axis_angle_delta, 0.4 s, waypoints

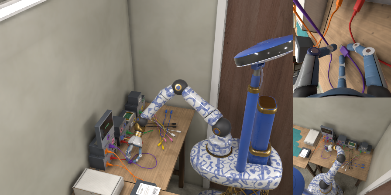R 587 146 861, 16 73 -66, -15 -65 -75, 31, tips 0 -24 147, 21 11 147, -20 11 146. Base. Camera 140 1453 2189, 20 -82 -54, -98 -21 -4

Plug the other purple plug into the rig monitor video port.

position: 0.0 0.0 -0.4; rotation: -0.28 0.19 -0.94 0.2; gripper: 3.1; thumb: 0.0 -0.1 0.0; index: 0.0 0.2 0.1; middle: 0.0 0.1 0.0
base: 0.0 0.0 0.0
